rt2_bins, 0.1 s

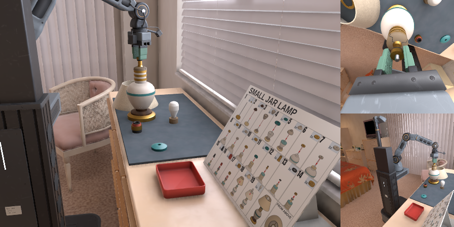R 240 -446 295, 0 0 -100, -81 -59 0, 28. Base. Camera -1107 -350 498, 93 -16 -33, -17 -99 0

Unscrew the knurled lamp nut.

0 128 128 128 128 128 169 200 128 128 128
